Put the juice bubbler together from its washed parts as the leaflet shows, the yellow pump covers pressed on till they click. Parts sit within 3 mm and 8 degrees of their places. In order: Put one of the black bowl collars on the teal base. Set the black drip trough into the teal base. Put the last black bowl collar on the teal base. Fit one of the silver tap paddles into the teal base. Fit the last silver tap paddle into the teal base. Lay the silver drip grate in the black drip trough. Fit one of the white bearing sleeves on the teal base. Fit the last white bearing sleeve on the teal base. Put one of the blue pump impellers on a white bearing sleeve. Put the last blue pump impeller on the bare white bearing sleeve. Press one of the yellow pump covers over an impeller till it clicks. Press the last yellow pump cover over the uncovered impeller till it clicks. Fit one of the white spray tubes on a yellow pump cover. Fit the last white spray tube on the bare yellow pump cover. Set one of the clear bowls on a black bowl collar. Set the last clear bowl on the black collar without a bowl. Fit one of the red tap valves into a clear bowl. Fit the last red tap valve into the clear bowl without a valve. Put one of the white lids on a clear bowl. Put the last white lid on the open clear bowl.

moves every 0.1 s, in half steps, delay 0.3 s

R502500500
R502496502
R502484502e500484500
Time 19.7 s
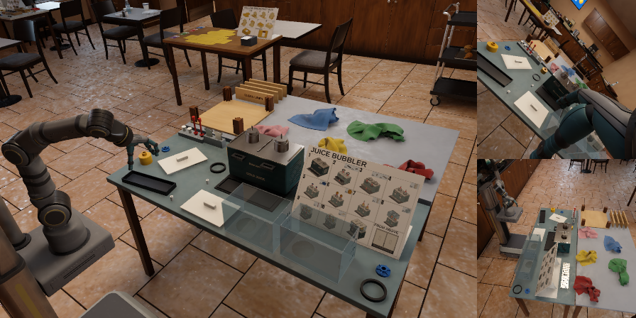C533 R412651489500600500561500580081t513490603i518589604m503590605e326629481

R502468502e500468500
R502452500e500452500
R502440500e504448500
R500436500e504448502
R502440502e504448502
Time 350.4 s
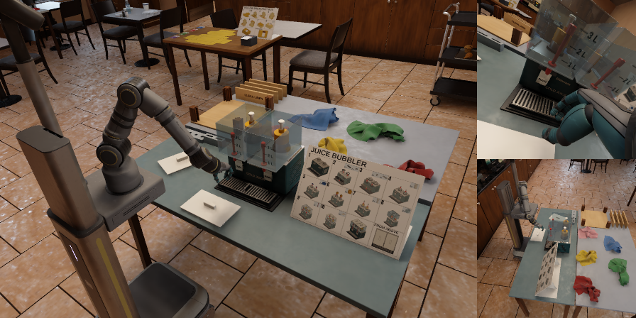C533 R466713537487597520582499557026t512520605i517559606m503559605e404608523

hold
hold
hold
hold
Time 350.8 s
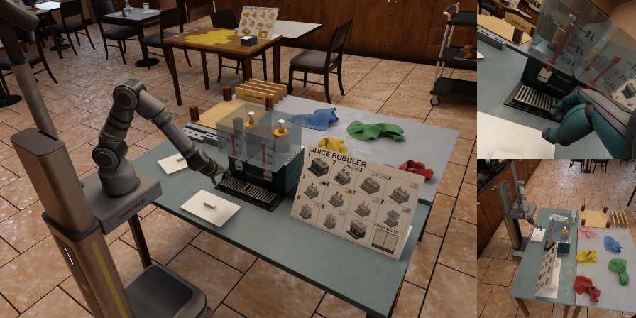C533 R466713537487597520582499557026t512520605i517559606m503559605e404608521

R494510501502496500500
R484524498502490502500
R470544497505480505500
R460560497507472507500
R456572497507468507500
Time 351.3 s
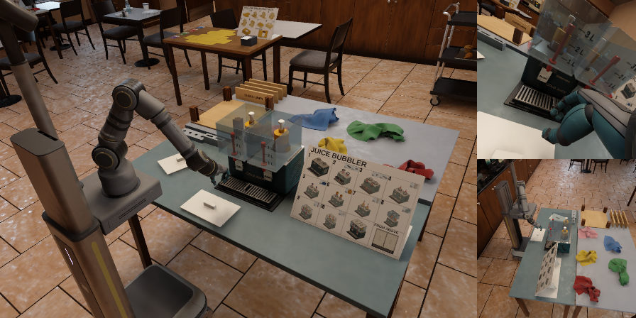C533 R466714536487597520582499558026t512520605i517559606m503559605e405609521

R456574497507466509500
R464566498505470507500
R474552499505476507500
R484538500504484504500
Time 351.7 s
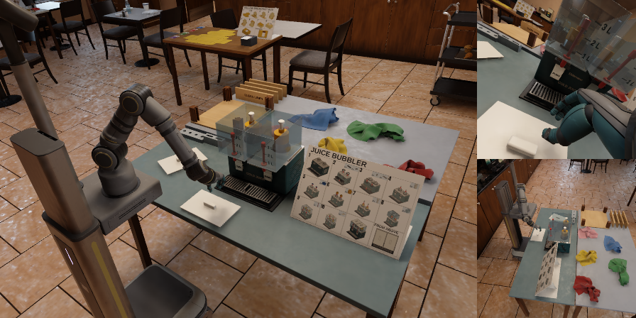C533 R458726536479595521570500571026t512520605i517559606m503559605e413615518

R490526501502490504500
R494518499500494502500
R496512500500496502500
hold
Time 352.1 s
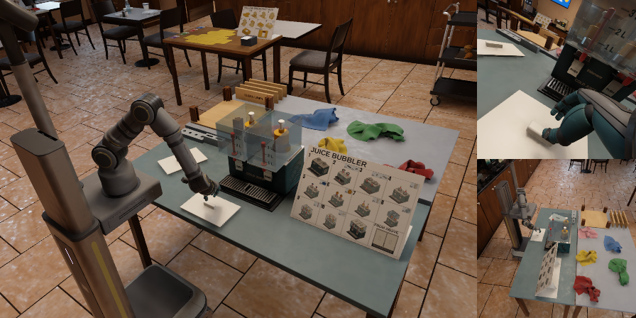C533 R454733535474594521562500579026t512520605i517559606m503559605e419621516

hold
hold
hold
hold
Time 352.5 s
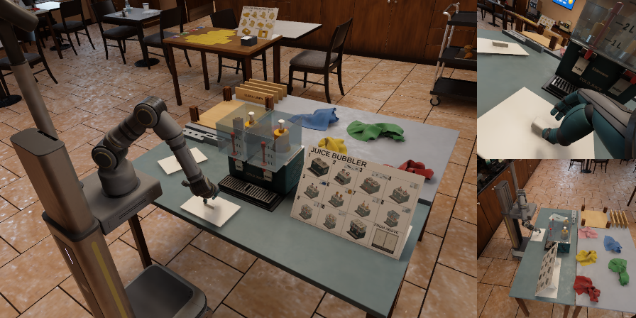C533 R453735535472594520560500580026t512520605i517559606m503559605e420622516

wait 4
R500514502
R502526504500500498500
R502534502
R502530502
R500524500
R500516500
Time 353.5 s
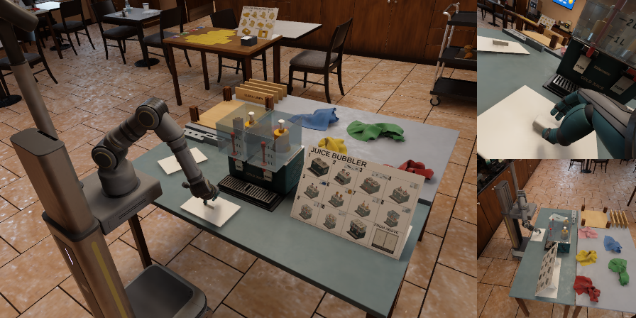C533 R453738535473594521560500580026t512520605i517559606m503559605e421625515

R500510500
hold
hold
Rt500503500i500495500m500497500
